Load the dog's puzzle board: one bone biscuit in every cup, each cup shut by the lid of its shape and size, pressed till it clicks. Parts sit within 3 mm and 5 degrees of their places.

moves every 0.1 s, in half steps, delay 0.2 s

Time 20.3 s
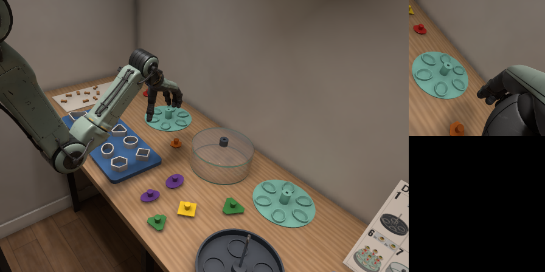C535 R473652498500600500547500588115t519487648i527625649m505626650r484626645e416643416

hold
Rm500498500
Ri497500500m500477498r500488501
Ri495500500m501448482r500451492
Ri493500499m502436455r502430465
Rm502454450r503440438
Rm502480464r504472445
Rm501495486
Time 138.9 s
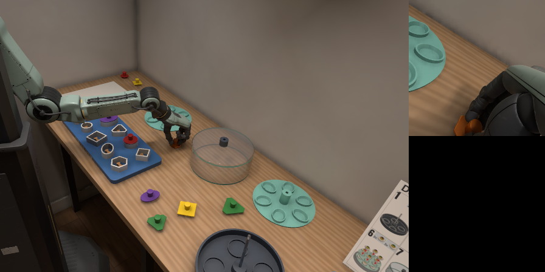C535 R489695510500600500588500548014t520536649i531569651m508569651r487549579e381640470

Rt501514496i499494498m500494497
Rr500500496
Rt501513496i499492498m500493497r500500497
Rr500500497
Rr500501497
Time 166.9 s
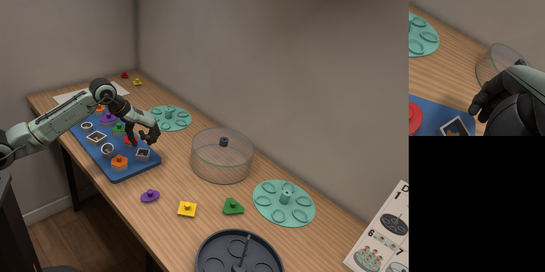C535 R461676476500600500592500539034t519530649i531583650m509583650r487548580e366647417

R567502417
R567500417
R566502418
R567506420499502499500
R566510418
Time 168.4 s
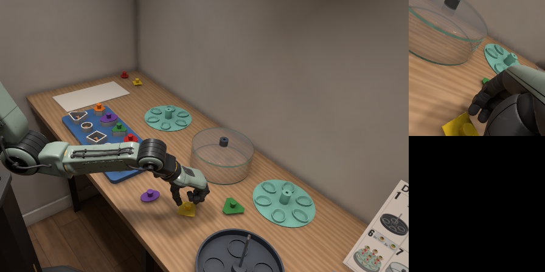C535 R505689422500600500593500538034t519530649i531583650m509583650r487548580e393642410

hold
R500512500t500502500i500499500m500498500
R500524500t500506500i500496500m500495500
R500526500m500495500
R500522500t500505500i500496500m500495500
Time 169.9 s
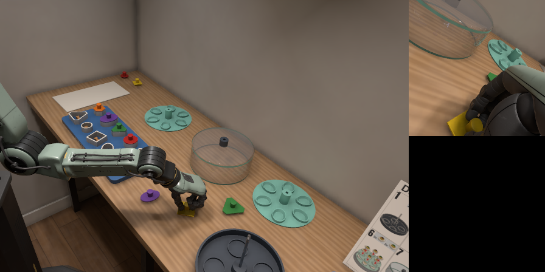C535 R505695422500600500593500538014t519539649i531572650m508572650r487548580e393642410

Rr500500496
hold
Rt500510497r500500497
Rr500501497
R500496500
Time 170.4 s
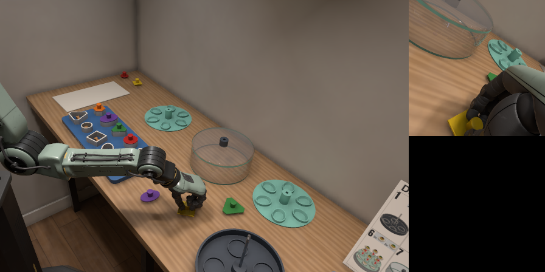C535 R505695422500600500593500538012t520541649i531573650m508571650r487548573e393642410

R499480501500502500500r500501497
R493462507
R476450530500504500500r500501497
R454448553500506500500
R440456570500508500500t500511497i499495498m500494497r500502499
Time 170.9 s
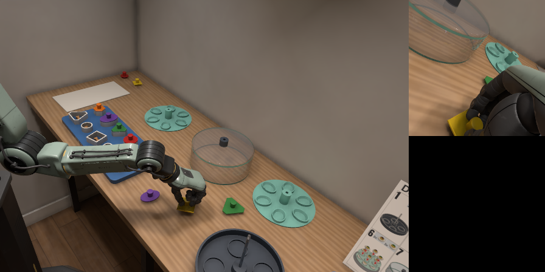C535 R504690423500600500593500537012t520541649i531573650m508571650r487550569e392642411

R433468577501508501500t500513496i499494498m500493497
R431476579501508501500t500514496i499494498m499492497
R430482577500508503500
R427488577500508503500r500500499
R424490577500508500500
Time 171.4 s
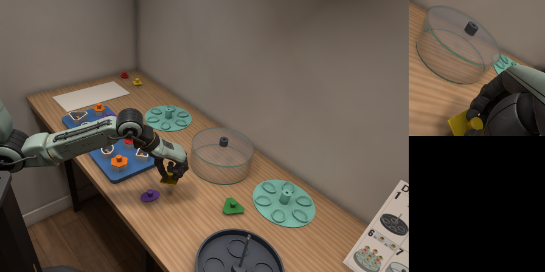C535 R486679443501600500596499529011t520541649i531572649m508571650r487552568e379646415

R423494576500508500500
R422496574501508501500
R420498570501508501500
R417500567501508501500
R416502566501508501500
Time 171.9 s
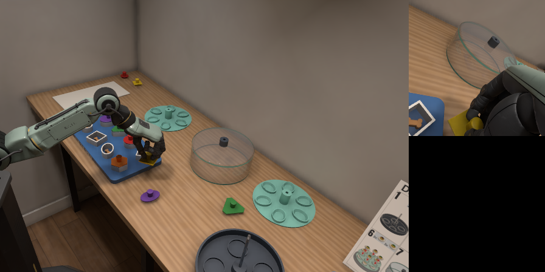C535 R465677464501600500598499521011t520541649i531572650m508571650r487552567e365648415

R413502563501506501500
R412500562501506501500
R410500560500508503500
R410500557500508503500
R409502556500508503500
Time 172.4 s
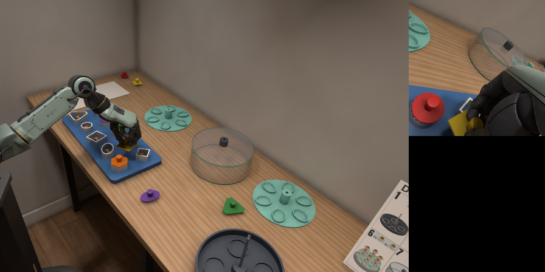C535 R441677481501600500599499514011t520541649i531572650m508571650r487552567e358648411

R408502554500508503500
R409502553500508503500
R419504549500506503500
R435510539500504503500
R460520522
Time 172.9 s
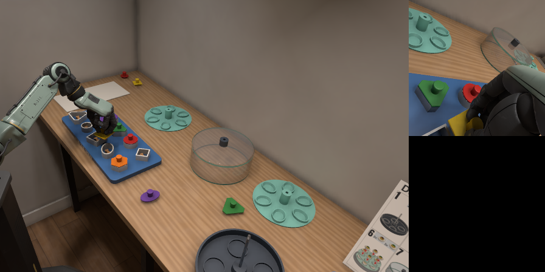C535 R416678496501600500600499505011t520541649i531572650m508571650r487552567e359648412

R484526510500502503500
R497518503t499514496i499494498m500493497
hold
R501500499501498501500
hold
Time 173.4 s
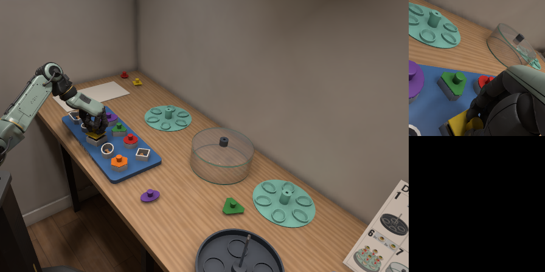C535 R409682500500600500600500503011t519541649i531572649m508571650r487552567e360648414

hold
hold
R499502501500502500500
R499506501500504500500
R500510500500504500500
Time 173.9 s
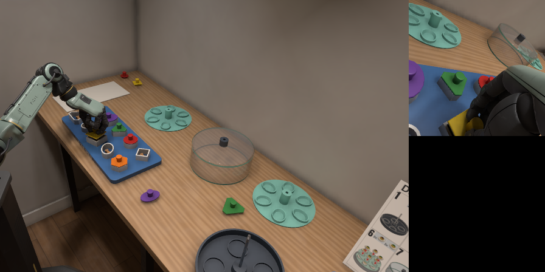C535 R409682500500600500600500503011t519541649i531572649m508571650r487552567e359648414

R500510500
R500510500
R500510500
R500512500
R500512500
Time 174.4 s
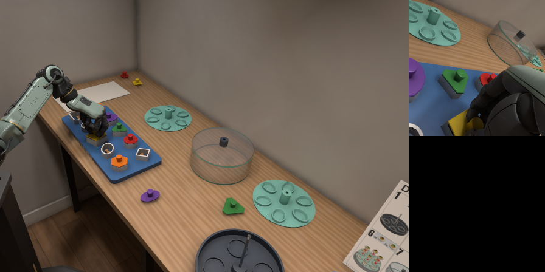C535 R409685500500600500600500501011t519542649i531572649m508571650r487552567e360648414

R499512499
R499518499
R500522500
R501500501t502514496m500492497
R500500500
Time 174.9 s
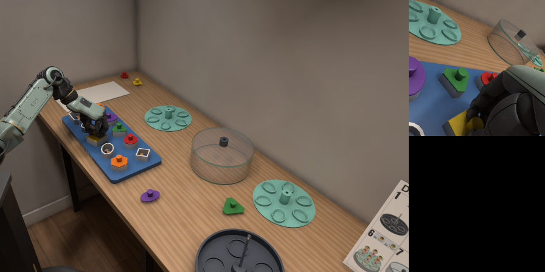C535 R409686500500600501600500501011t519542649i531573650m508571650r487552567e359648413

hold
hold
hold
hold
Rt501511497i499495499m500493498
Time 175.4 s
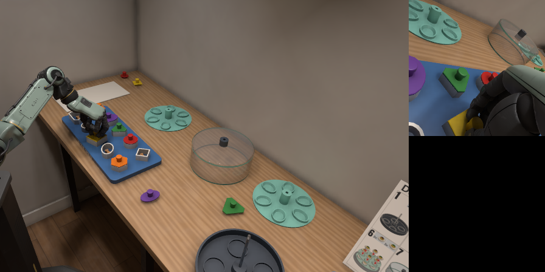C535 R409686500499600500600501501011t519542649i531573650m508571650r487552567e359648414

R499498499t500504499i500498500m500497499
Rt500499500i500501500m500501500
R499498501
Rt500499500m500501500
R500494500t500499500i500501500
R500480500t500497500i500502500m500502500
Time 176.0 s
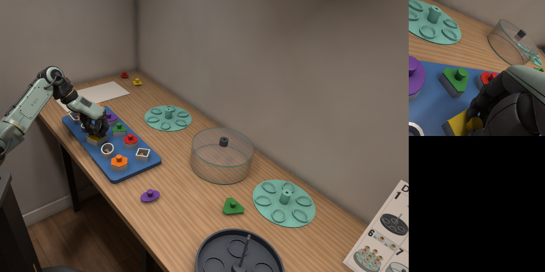C535 R409686500500600500600500501014t519541649i531574650m508573651r487552567e359648413

R501466496t500493500i500506500m500506499r500499503
R514458472t500490499i499510499m500510498r500497507
R530458445t500492500i500507500m500508499r500497509
R543472424500502500500i500503500m500503500r500498508
R552490413i500499500r500500505
